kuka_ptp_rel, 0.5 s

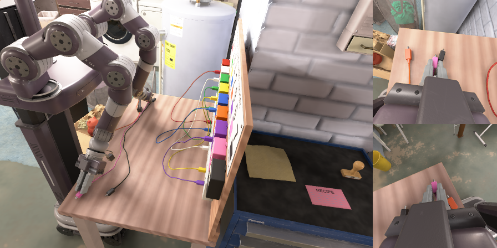R joints -10 60 57 90 85 -40 38, 199 -310 27, -17 -68 -71, -97 24 0, 13. L joints -2 54 65 84 66 -51 30, 258 339 29, 8 70 -71, 99 -11 0, 13. Torso joints 842. Base. Camera 607 -734 769, -8 77 -63, 98 17 8

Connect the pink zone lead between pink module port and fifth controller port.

R: PTP_REL {A1 -5.03, A2 -14.51, A3 -4.06, A4 12.99, A5 -2.32, A6 -3.36, A7 -9.45}
R: GRIP(0.4)
L: PTP_REL {A1 -13.97, A2 -12.04, A3 0.64, A4 11.06, A5 -0.71, A6 -0.07, A7 0.15}
L: GRIP(0.4)
